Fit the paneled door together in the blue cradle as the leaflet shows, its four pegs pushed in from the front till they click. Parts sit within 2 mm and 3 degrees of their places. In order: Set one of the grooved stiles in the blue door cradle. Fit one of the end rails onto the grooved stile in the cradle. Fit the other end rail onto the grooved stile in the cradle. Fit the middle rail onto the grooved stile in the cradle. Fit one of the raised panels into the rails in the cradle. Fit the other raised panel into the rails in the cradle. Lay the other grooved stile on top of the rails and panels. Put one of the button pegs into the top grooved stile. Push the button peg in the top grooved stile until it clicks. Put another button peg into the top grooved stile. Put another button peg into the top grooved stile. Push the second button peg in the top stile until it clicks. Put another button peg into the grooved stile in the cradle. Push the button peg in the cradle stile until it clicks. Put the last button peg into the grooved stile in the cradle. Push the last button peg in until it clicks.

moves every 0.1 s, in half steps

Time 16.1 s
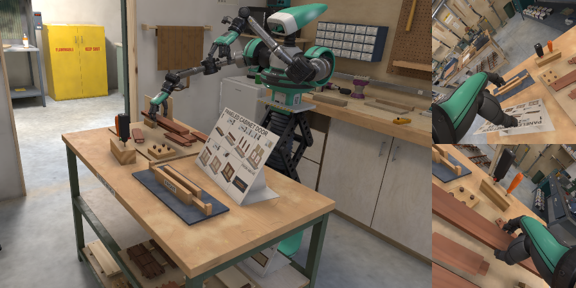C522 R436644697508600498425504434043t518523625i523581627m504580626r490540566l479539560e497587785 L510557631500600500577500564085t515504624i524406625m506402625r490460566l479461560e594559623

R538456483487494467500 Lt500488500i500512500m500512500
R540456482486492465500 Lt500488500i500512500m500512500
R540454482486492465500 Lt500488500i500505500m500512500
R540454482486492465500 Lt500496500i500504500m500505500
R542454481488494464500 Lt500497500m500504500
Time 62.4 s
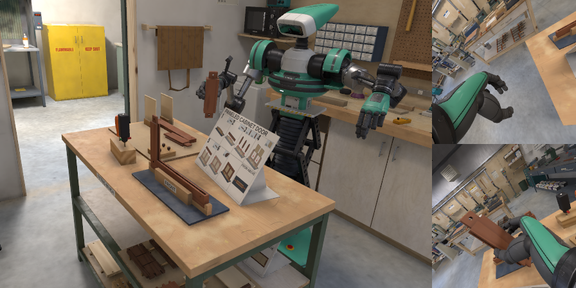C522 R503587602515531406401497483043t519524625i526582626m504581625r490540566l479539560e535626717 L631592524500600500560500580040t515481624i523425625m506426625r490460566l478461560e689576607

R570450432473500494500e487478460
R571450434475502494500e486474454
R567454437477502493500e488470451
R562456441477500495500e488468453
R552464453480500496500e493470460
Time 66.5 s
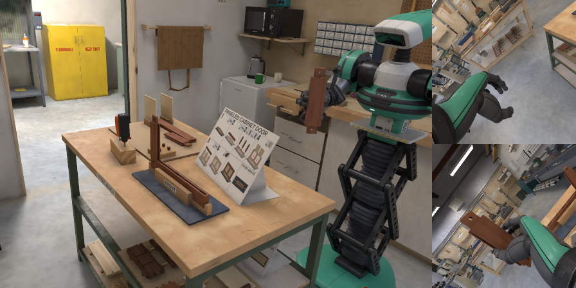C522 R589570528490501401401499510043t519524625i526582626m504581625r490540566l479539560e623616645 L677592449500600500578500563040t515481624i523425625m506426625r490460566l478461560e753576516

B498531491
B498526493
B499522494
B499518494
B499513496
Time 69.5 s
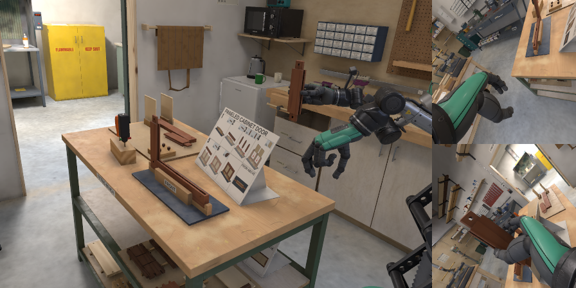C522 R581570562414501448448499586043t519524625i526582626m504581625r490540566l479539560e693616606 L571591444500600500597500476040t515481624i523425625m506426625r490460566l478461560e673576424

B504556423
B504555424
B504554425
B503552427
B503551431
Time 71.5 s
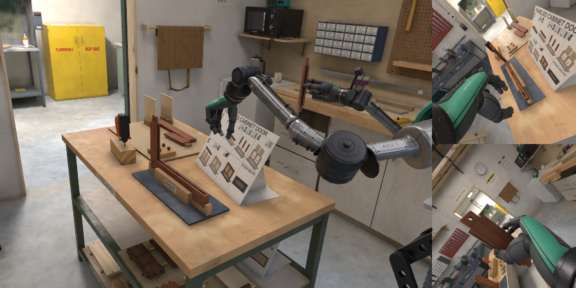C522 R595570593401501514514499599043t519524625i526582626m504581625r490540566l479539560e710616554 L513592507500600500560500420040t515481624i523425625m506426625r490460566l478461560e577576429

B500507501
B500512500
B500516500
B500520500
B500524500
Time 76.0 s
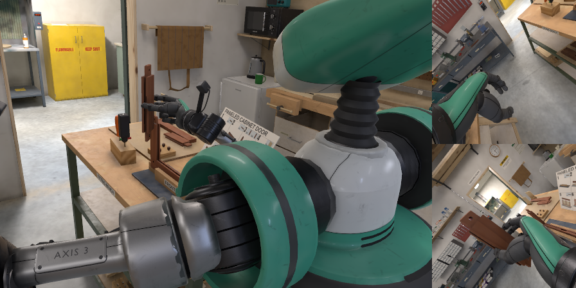C522 R460570491401500516516500599043t519524625i526582626m504581625r490540566l479539560e573616450 L376591407500600500558500419040t515481624i523425625m506426625r490460566l478461560e438576327

B501517478
B500521472
B500525466
B501528461
B502532456
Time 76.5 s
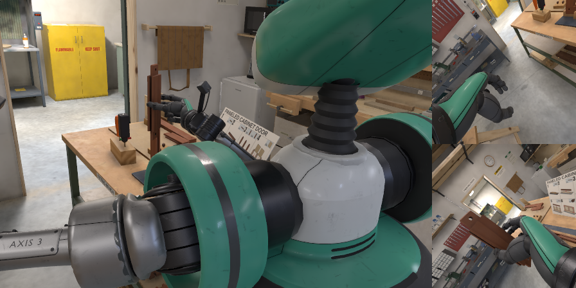C522 R464570494404501528528499596043t519524625i526582626m504581625r490540566l479539560e572616441 L370591422500600500548500412040t515481624i523425625m506426625r490460566l478461560e424576334

B502535451
B502539446
B502542442
B502545438
B503547434
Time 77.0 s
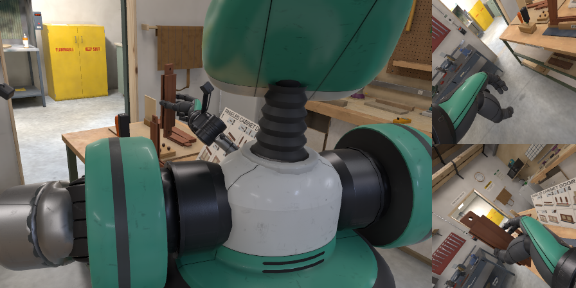C522 R472570499411501545545499589043t519524625i526582626m504581625r490540566l479539560e568616426 L366591446500600500531500405040t515481624i523425625m506426625r490460566l478461560e401576351

B503550431
B504552428
B504553426
B504555424
B504556422
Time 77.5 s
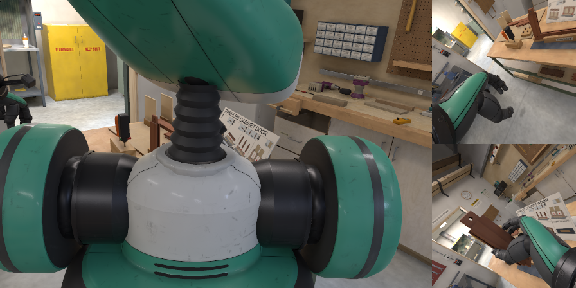C522 R487570504428501570570499572043t519524625i526582626m504581625r490540566l479539560e558616407 L370591484500600500501500400040t515481624i523425625m506426625r490460566l478461560e377576380

B504557421
B504557421
B504557421
B504557420
B504556421
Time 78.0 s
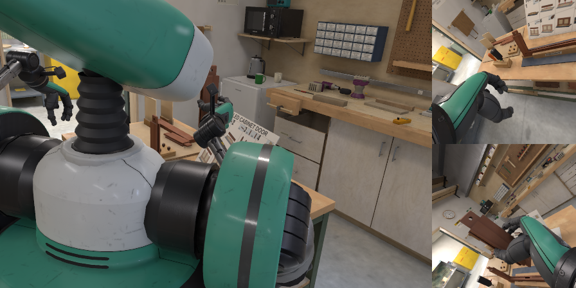C522 R501570504449501586586499551043t519524625i526582626m504581625r490540566l479539560e542616390 L383591516500600500474500403040t515481624i523425625m506426625r490460566l478461560e361576418

B504556422
B504555424
B504553426
B503551429
B503549432
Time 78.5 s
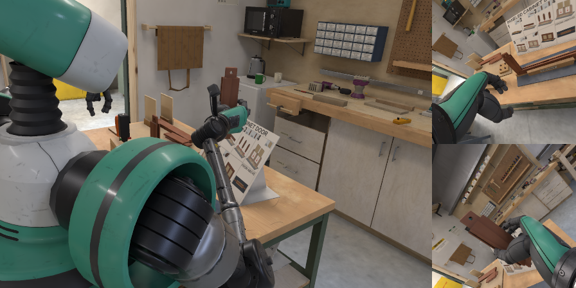C522 R516570500478501598598499522043t519524625i526582626m504581625r490540566l479539560e522616380 L407592547500600500446500416040t515481624i523425625m506426625r490460566l478461560e356576457

B503547435
B503544439
B502541443
B502538447
B501535451
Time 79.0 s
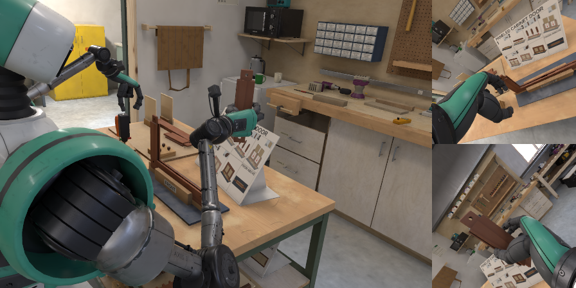C522 R526570495500501600600499500043t519524625i526582626m504581625r490540566l479539560e506616376 L430592564500600500429500429040t515481624i523425625m506426625r490460566l478461560e361576488

B501532456
B501528462
B501524467
B500519473
B500515478
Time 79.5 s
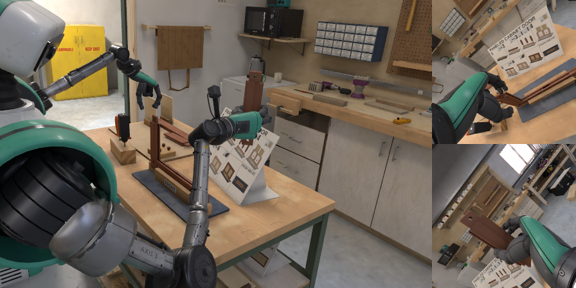C522 R531570491512501599599499488043t519524625i526582626m504581625r490540566l479539560e495616375 L445592572500600500421500439040t515481624i523425625m506426625r490460566l478461560e367576506

B500511484
B500507490
B500503496
B500502499
B499504498
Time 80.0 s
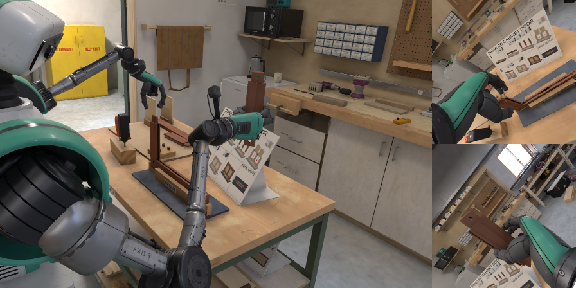C522 R532570489515501599599499485043t519524625i526582626m504581625r490540566l479539560e492616375 L448591573500600500419500441040t515481624i523425625m506426625r490460566l478461560e369576510

B497507495
B496511493
B495514492
B494516490
B493518488
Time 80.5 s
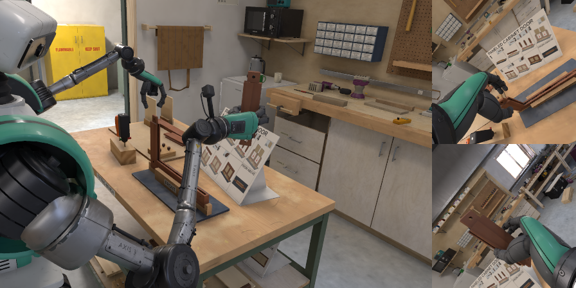C522 R529570490517501598598499483043t519524625i526582626m504581625r490540566l479539560e486616376 L447592575500600500418500443040t515481624i523425625m506426625r490460566l478461560e366576515

B492521486
B492524484
B491527482
B490529481
B489531479
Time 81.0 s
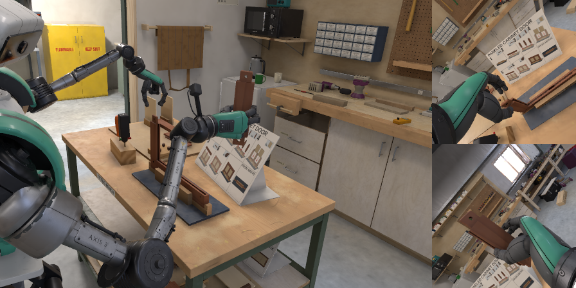C522 R523570491524501597597499476043t519524625i526582626m504581625r490540566l479539560e474616380 L447592581500600500414500449040t515481624i523425625m506426625r490460566l478461560e362576525

B488534478
B487536476
B486538475
B486539474
B486541473
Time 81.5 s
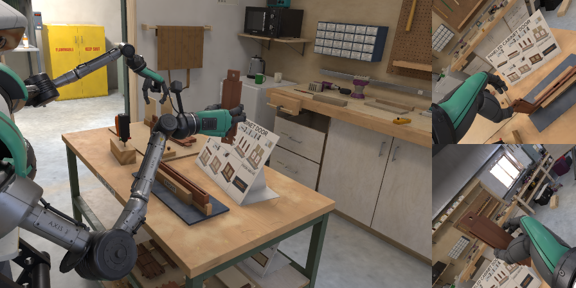C522 R514570492533501594594499467043t519524625i526582626m504581625r490540566l479539560e455616386 L447591590500600500410500457040t515481624i523425625m506426625r490460566l478461560e358576541

B486543472
B485545471
B484545470
B484546470
B484547469
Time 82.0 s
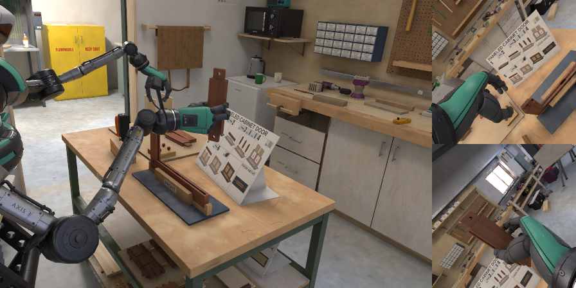C522 R504570495543501590590499457043t519524625i526582626m504581625r490540566l479539560e434616397 L448591600500600500406500467040t515481624i523425625m506426625r490460566l478461560e354576561

B483548469
B483548468
B483549468
B484549468
B484549468
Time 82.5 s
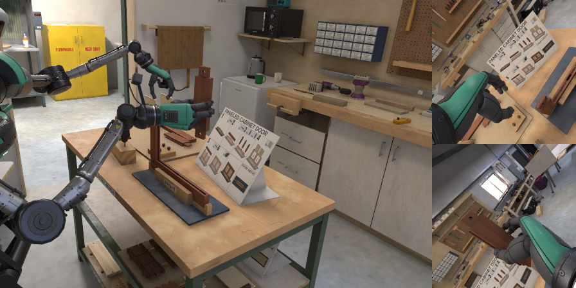C522 R493570500554501584584499446043t519524625i526582626m504581625r490540566l479539560e413616410 L450591610500600500402500479040t515481624i523425625m506426625r490460566l478461560e353576583

B484548468
B483548469
B483547469
B484546470
B485545470
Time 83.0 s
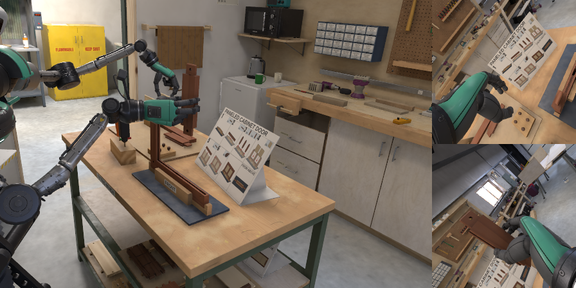C522 R484570506563501578578499437043t519524625i526582626m504581625r490540566l479539560e393616426 L454591621500600500400500490040t515481624i523425625m506426625r490460566l478461560e354576605

B485544471
B485543472
B485541473
B486539474
B487538475
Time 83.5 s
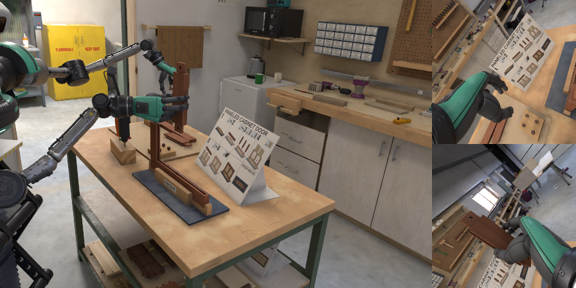C522 R476570512571501571571499429043t519524625i526582626m504581625r490540566l479539560e377616442 L458592629500600500400500501040t515481624i523425625m506426625r490460566l478461560e357576624

B488536477
B488534478
B489531480
B490529481
B491526482
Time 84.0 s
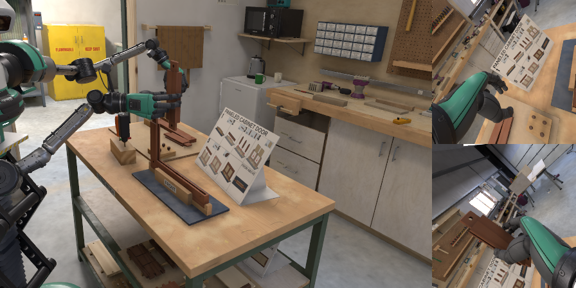C522 R471570517576501565565499424043t519524625i526582626m504581625r490540566l479539560e366616456 L462592635500600500400500508040t515481624i523425625m506426625r490460566l478461560e360576639

B491524484
B492521486
B493518488
B494516490
B495513492
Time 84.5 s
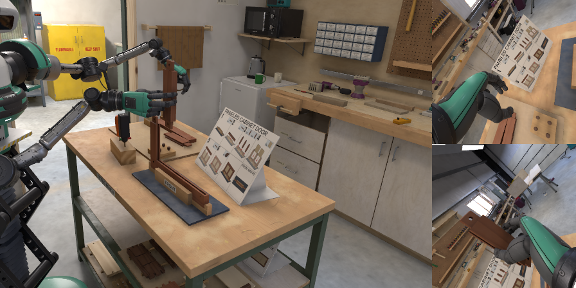C522 R467570520579501561561499421043t519524625i526582626m504581625r490540566l479539560e360616465 L464592639500600500401500513040t515481624i523425625m506426625r490460566l478461560e363576647

B497510493
B498507495
hold
hold
hold
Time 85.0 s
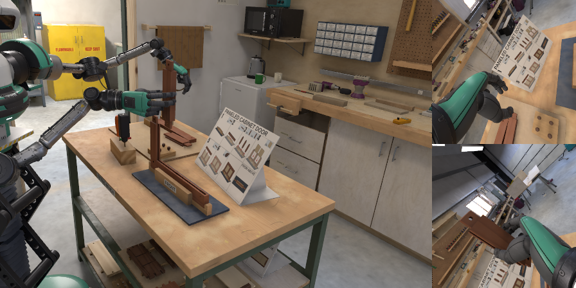C522 R467570521580501560560499420043t519524625i526582626m504581625r490540566l479539560e358616467 L465592639500600500401500514040t515481624i523425625m506426625r490460566l478461560e364576650

hold
hold
hold
hold
B504502501
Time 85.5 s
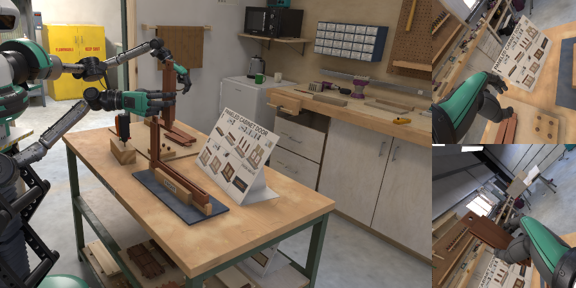C522 R467570521580501560560499420043t519524625i526582626m504581625r490540566l479539560e358616467 L465592639500600500401500514040t515481624i523425625m506426625r490460566l478461560e364576650

B512506502
B519510504
B520510504
B514507503
hold
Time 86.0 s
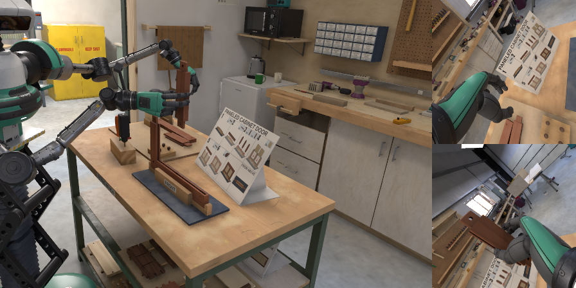C522 R477571526579501561561500421043t519524625i526582626m504581625r490540566l479539560e367616470 L474593644499600500401499513040t515481624i523425625m506426625r490460566l478461560e371576653

hold
hold
hold
hold
hold
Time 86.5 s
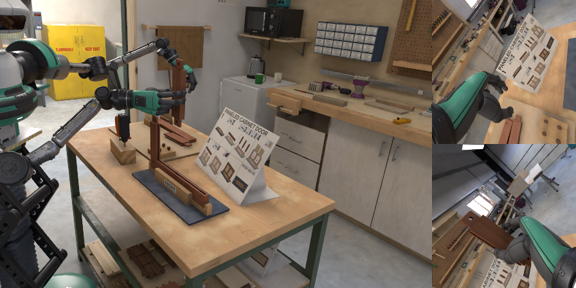C522 R475570525579501561561499421043t519524625i526582626m504581625r490540566l479539560e367616470 L472591644500600500401500513040t515481624i523425625m506426625r490460566l478461560e371576653

hold
hold
hold
hold
R512502498492500501500e511484482
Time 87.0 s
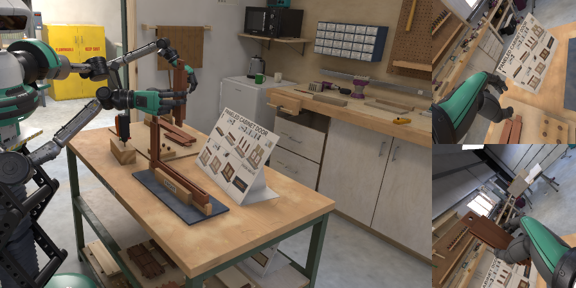C522 R475570525579500561561499421043t519524625i526582626m504581625r490540566l479539560e367616470 L472591644500600500401500513040t515481624i523425625m506426625r490460566l478461560e371576653

R528506497483498499500e521468468
R544506492476496498500e525462468
R551506487470496498500e526462476
R554506484466498499500e525464487
R556506485463496498500e526464495
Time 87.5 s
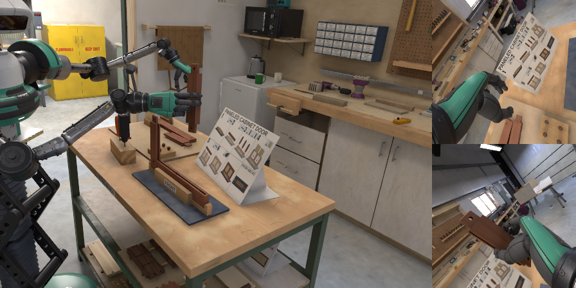C522 R488572523578516561563478426043t519524625i526582626m504581625r490540566l479539560e374607464 L472592644500600500401500513040t515481624i523425625m506426625r490460566l478461560e371576653

R557508487461496498500
R558508489461496498500
R551508489461496496500
R544508492461496496500
R533508493461498496500
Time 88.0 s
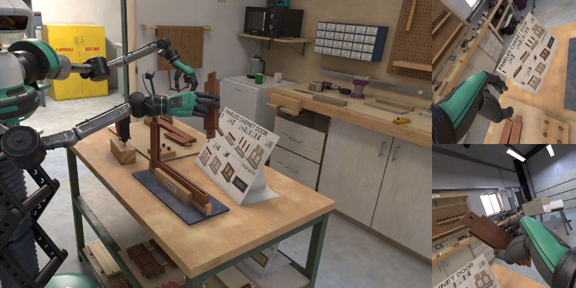C522 R502576520576535555565452441043t519524625i526582626m504581625r490540566l479539560e380596464 L472592644500600500401500513040t515481624i523425625m506426625r490460566l478461560e371576653

R524506496463498496500
R519506500463498496500
R516508499463498496500e511468494
R515508499463496496500
R514508497463498496500
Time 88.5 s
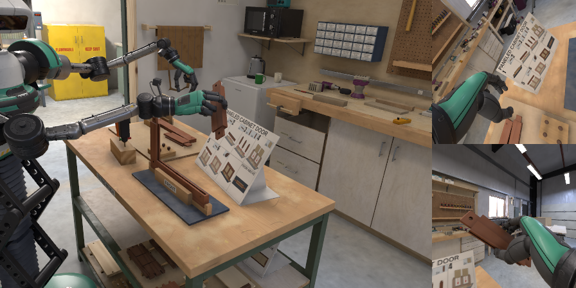C522 R507578519577549542563432463043t519524625i526582626m504581625r490540566l479539560e384588463 L472592644500600500401500513040t515481624i523425625m506426625r490460566l478461560e371576653

R513508500463498496500
R511506501463498496500
R509508501463498496500
R509508501464498493500
R507508502464498493500
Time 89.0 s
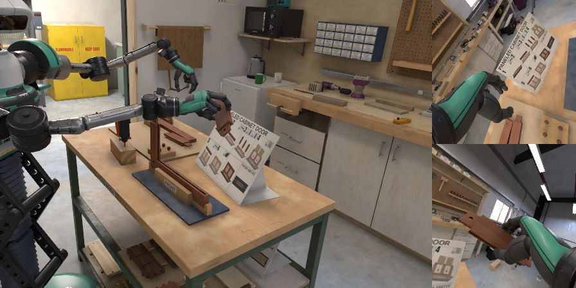C522 R510581518579556525560421490043t519524625i526582626m504581625r490540566l479539560e385583464 L472592644500600500401500513040t515481624i523425625m506426625r490460566l478461560e371576653

R507508502462498494500
R505510503462498494500e507478502
R505510503464498493500
R505510503464500493500
R505510503462500494500
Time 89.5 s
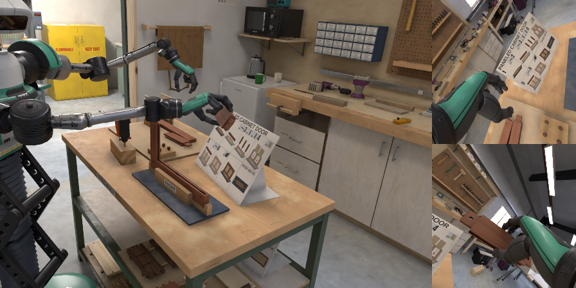C522 R512584518582557508556418516043t520524625i526582626m504581625r490540566l479539560e387578466 L472592644500600500401500513040t515481624i523425625m506426625r490460566l478461560e371576653

R505508503462500494500
R503508503464498493500
R501512502464500493500
R501512502464500493500
R501510504464500493500
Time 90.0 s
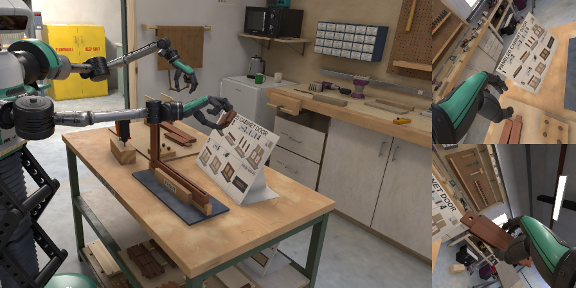C522 R513587518585551487550427546043t520524625i526582626m504581625r490540566l479539560e388576468 L472592644500600500401500513040t515481624i523425625m506426625r490460566l478461560e371576653

R501510504464500493500e505486509
R501512502463500491500e504486507
R501510502463500491500e503490508
R501512502462500494500
R501510502462500494500
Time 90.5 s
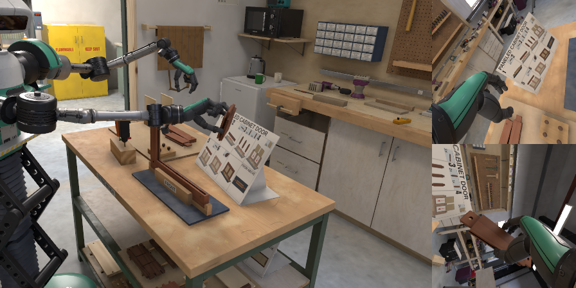C522 R514590518588537471546444569043t520524625i526582626m504581625r490540566l479539560e389573470 L472592644500600500401500513040t515481624i523425625m506426625r490460566l478461560e371576653

R499512503464502493500
R499512503463502491500
R499512503463500491500
R499512503464500493500
R499512503464502493500
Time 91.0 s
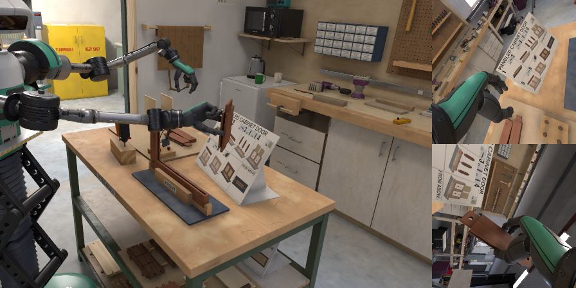C522 R514593518590519461543467584043t520524625i526582626m504581625r490540566l479539560e389573473 L472592644500600500401500513040t515481624i523425625m506426625r490460566l478461560e371576653

R498512501463502491500
R498512501463502491500
R499514503464502493500
R497512503464502493500e503494514
R496512501464502493500e504494513
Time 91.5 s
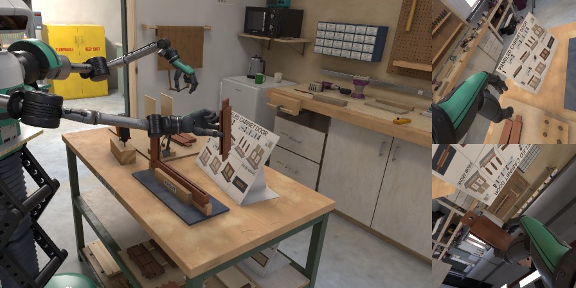C522 R514595518590500456544492590043t520524625i526582626m504581625r490540566l479539560e390573476 L472592644500600500401500513040t515481624i523425625m506426625r490460566l478461560e371576653

R496510501463502491500e502498512
R498512501466502493500
R497506499480502496500
hold
hold
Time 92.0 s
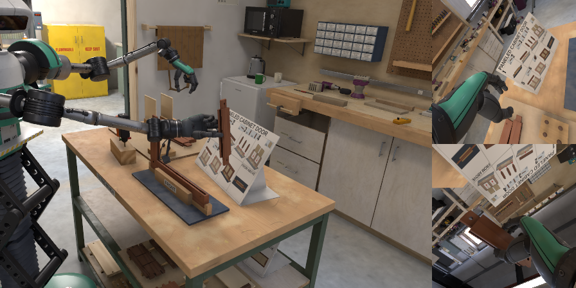C522 R513597519589485457545510589043t520524625i526582626m504581625r490540566l479539560e390572478 L472592644500600500401500513040t515481624i523425625m506426625r490460566l478461560e371576653

R500498500500500500500
hold
R500500500497500499500
R498506501484502497500
R496510501470502493500
R496512501464502493500
